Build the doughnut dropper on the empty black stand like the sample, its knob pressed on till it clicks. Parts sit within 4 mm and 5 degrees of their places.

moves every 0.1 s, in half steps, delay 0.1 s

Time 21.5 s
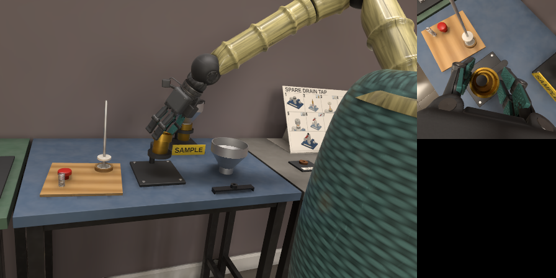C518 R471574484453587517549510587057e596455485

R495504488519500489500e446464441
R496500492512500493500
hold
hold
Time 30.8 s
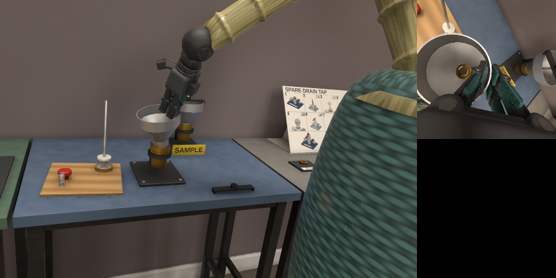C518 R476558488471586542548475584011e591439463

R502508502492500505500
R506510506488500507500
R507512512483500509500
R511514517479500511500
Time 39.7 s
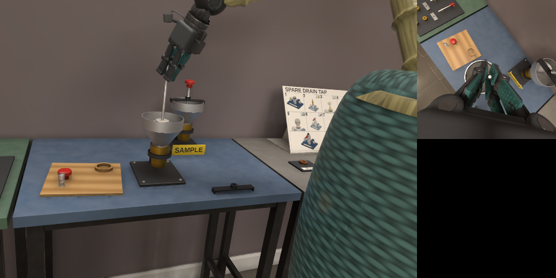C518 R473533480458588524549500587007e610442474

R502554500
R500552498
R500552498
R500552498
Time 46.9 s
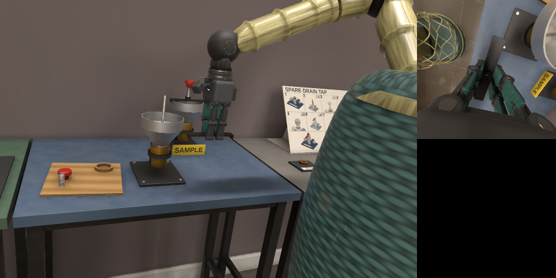C518 R506560467501600500461500592021e614460494

R426424528
R424430533
R430440536
R440448534
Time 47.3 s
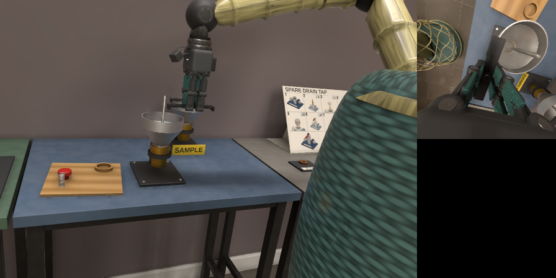C518 R490544473501600500462501592021e605458491

R458464525
R473480516
R487492509
hold
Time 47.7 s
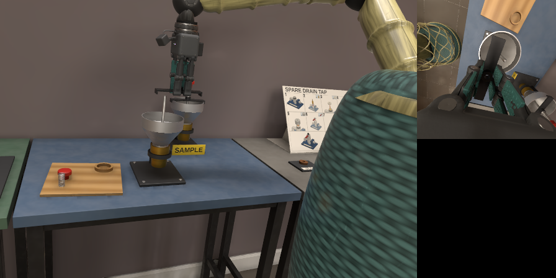C518 R483539478501600500462500592021e600458490

hold
R500500498
hold
hold
R492500502
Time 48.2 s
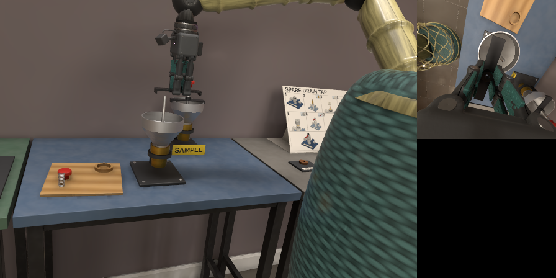C518 R483539478500600500462500592021e600458490

R482502507
R467506512
R459508516500500502500
R465512512
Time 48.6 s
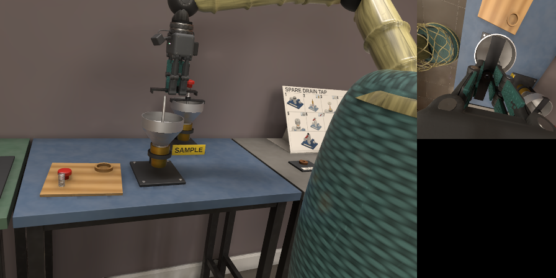C518 R478540479501600500462500592021e594460491

R479516509e480504499
R490516505
R498516500
R500520498
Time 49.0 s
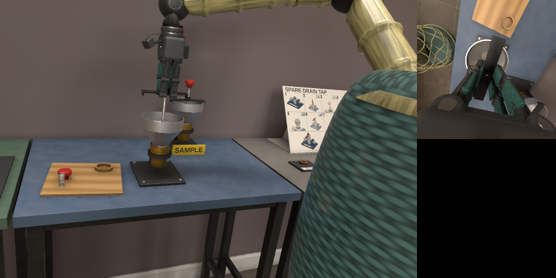C518 R474543481500600500462500592021e591461491

R500524500
R500536500
R500546498
R500546498
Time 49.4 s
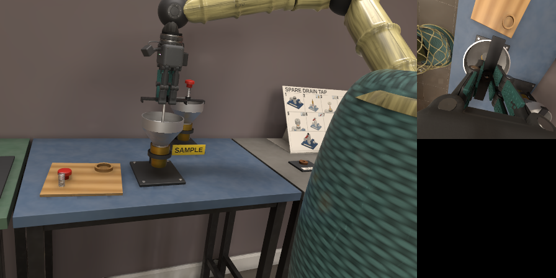C518 R474550481500600500462500592021e589464492

R500540498
R500530498
R500520500
R500510500
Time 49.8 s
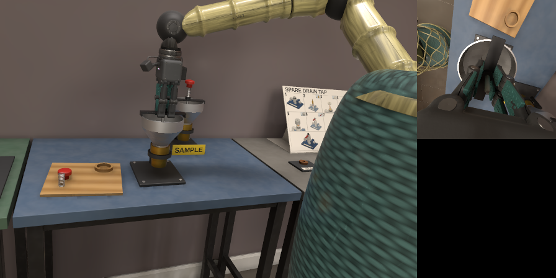C518 R474558481500600500462500592021e588466494

R502506498
hold
R500500500
hold
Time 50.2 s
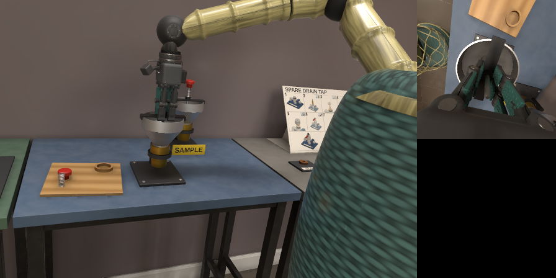C518 R474560481500600500462500592021e588466494

hold
R500500500500500500519
hold
hold
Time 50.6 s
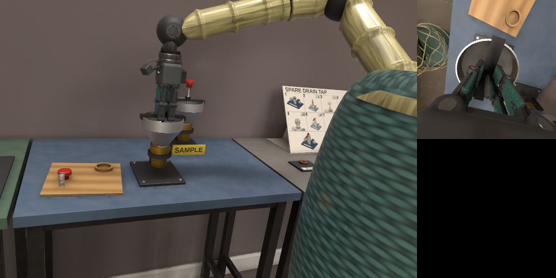C518 R474560481500600500462500592026e588466494

hold
hold
hold
R500488498
R500472498
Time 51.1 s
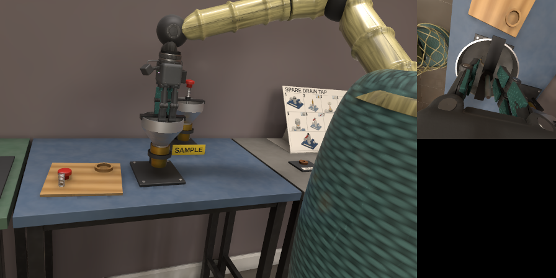C518 R474560481500600500462500592040e588466494

R500450500
R498434500
R498430500e513476481
R498436500
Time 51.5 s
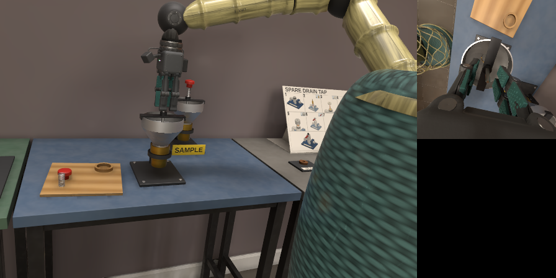C518 R474548481499600500462500592040e591462491

R486454493500504502500
R474476492502508504500
R480492493e488512507
Re498534532
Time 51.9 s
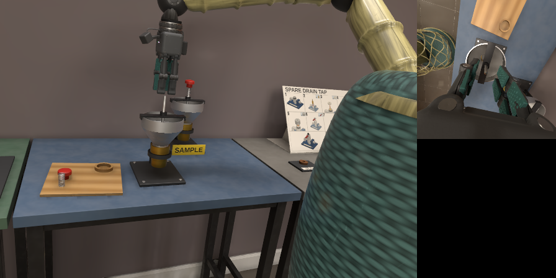C518 R470539480498600501465499594040e589461490

Re504544540
Re502546538
Re500548538
Re498548536
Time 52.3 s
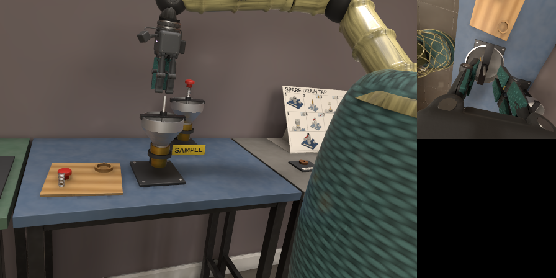C518 R470539480498600501465499594040e590471498

Re496550534
Re496550532
R486504495500504502504e485542521
R455510485502516506500e464520502
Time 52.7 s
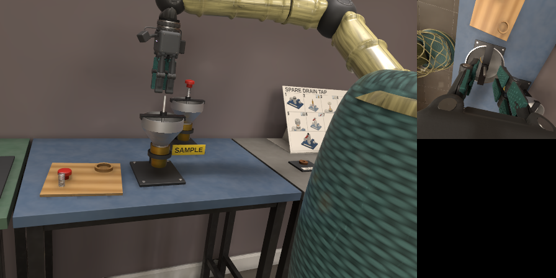C518 R470539480497600501465498594041e588481505

R429518478503526510500
R421524473503530512500
R427530474503532514500
R437532476505532514500
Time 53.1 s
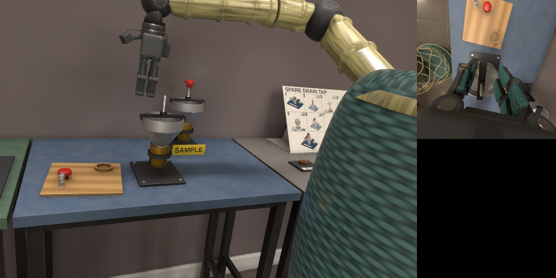C518 R455543475490599504485495599044e576481500

R441534474505534514500
R446534471505534516500
R452536469505534516500
R458536469503532516500
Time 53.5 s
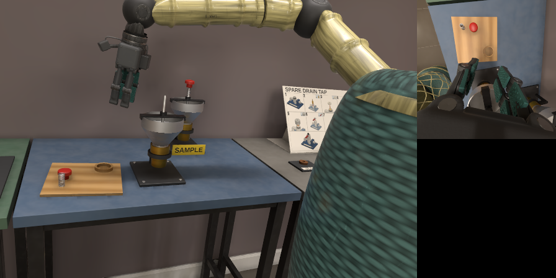C518 R443551469482598511511491599044e567479495

R460538469503532514500
R460540467505534514500
R462542466505534514500
R466544464505532516500
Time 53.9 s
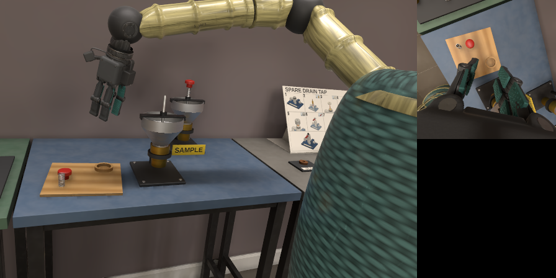C518 R434560462475595519537491593044e558477487

R468546464505532516500
R468546460503534514500
R467550458503534514500
R467556456505532514500
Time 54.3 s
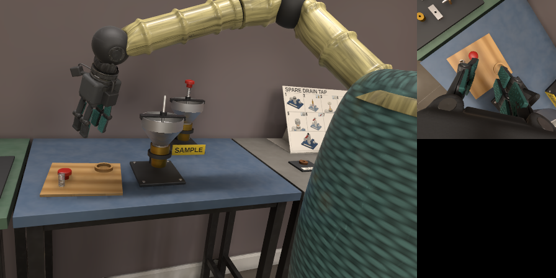C518 R426570454471592528560494580044e546476477

R467558454505530514500
R467556454503526512500
R471548458504522508500
R480534473502514506500
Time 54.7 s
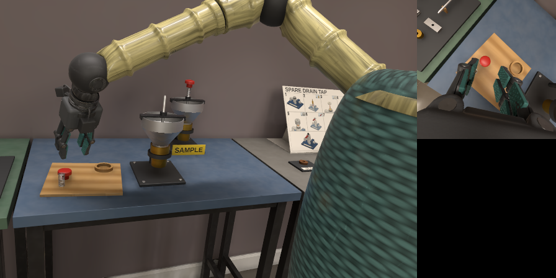C518 R419583444470588537576499565044e533479464

R489518483500506504500
R498506494500502502500
hold
hold
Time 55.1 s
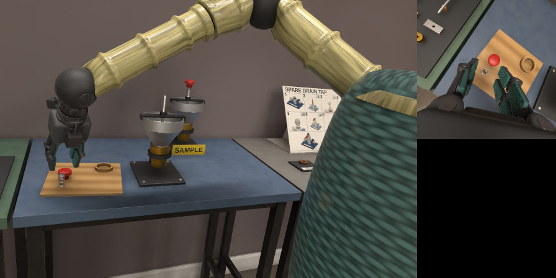C518 R417586441470587539580500560044e531480462

hold
R500506500
R500516500
R498530500
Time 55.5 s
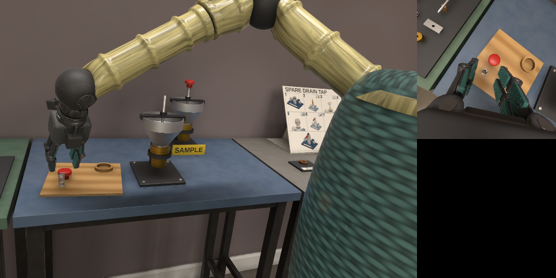C518 R417588441470587539580500561044e530480462

R498540500
R500546500
R502542500
R502530500
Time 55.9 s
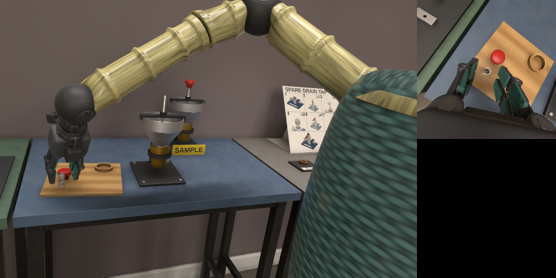C518 R416597441470587539579500561044e527485462

R500520500500500500460
R500512500500500500460
R500504500500500500460
hold
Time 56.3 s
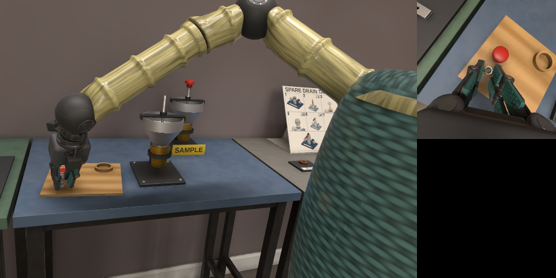C518 R417600441470587539580500561014e526487462

hold
R500490500
R502476500
R506460500
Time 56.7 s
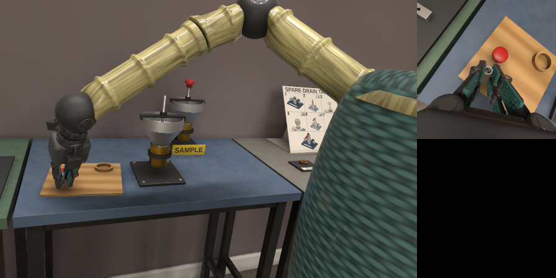C518 R417598441470587539579500561014e527485462

R512448505500498500500
R525434514500494500500
R543426523500492500500
R556420530500490500500
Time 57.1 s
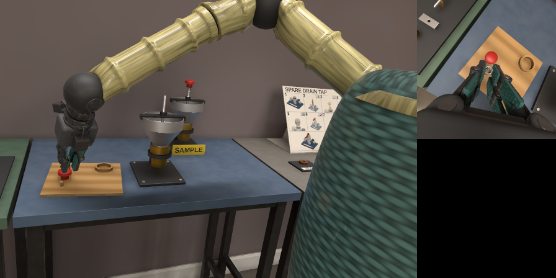C518 R422584444468587538577500564014e536476466

R560420530500488498500
R562422532500488498500
R566424534500486498500
R570426534498486498500
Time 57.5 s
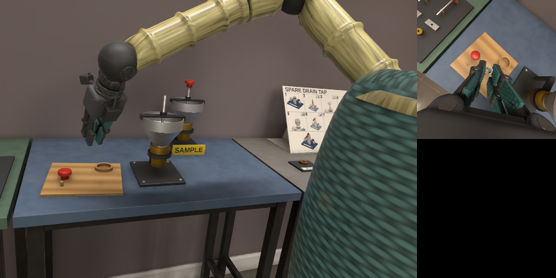C518 R436567451464587535570500571014e556466475

R572430536498486500500
R574434539500484500500
R576438539500484498500
R578442539500486498500
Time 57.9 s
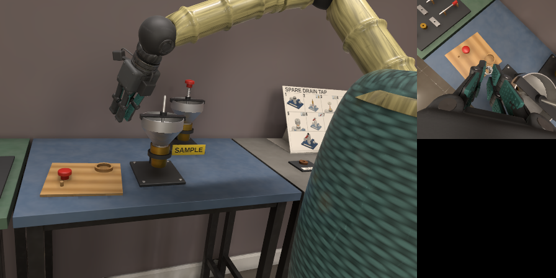C518 R453552459460587530561500579014e579460485

R580446541500486498500
R584448541500486498500
R584452541500488498500
R578460539498490498500
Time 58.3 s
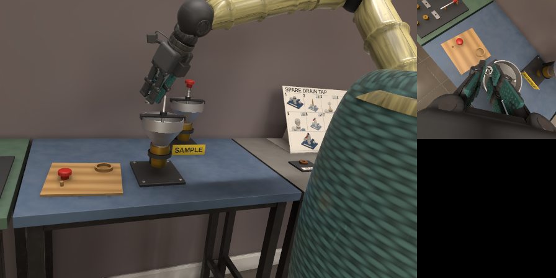C518 R471540468458587527553500585014e604460493

R566468534498492498500
R547478525
R527486514500498500500
R512494505
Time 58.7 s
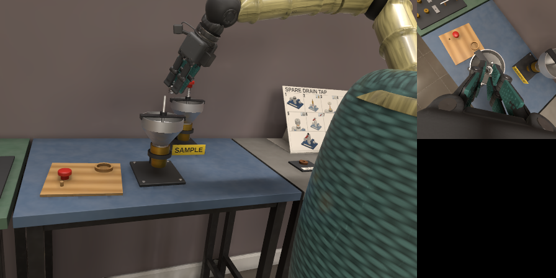C518 R482535474457587524549501587014e619462497

hold
hold
hold
R492500505
R485502511
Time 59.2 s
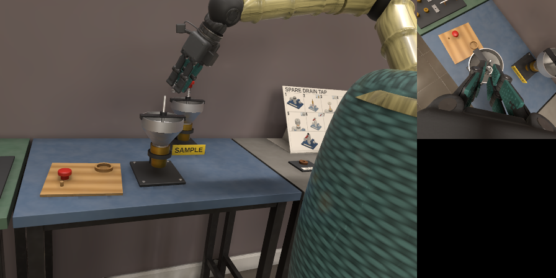C518 R482535474457587524549500587014e619463497

R477504519
R473508522
R477512519
R487518509
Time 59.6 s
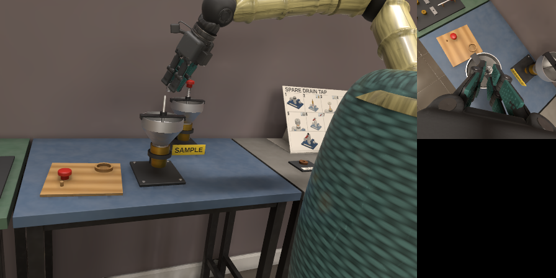C518 R477536478457587524549500587014e615464498

R496516504
R500516500
R500520498
R500526498
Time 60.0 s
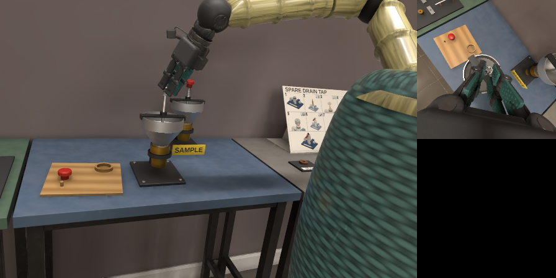C518 R476540479457587524549500587014e614465498

R500536498
R500544498
R500536500
R500524500
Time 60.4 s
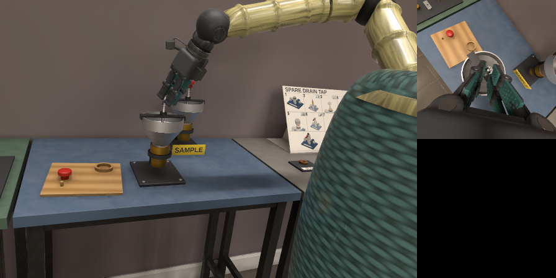C518 R476548479457587524549500587014e611467500

R500512498
R500506498
hold
hold
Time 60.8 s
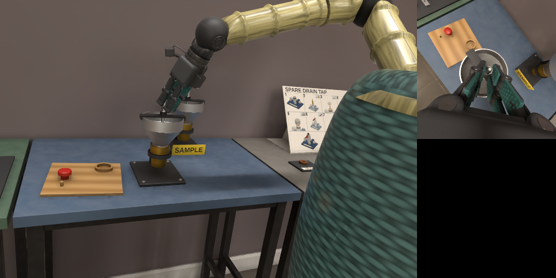C518 R476551479457587524549500587014e611468500

R500500500500500500522
hold
hold
hold
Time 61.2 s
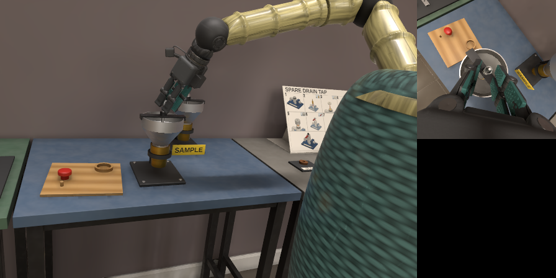C518 R476551479457587524549500587036e611468500

hold
hold
R498488500
R498474500
R500452498
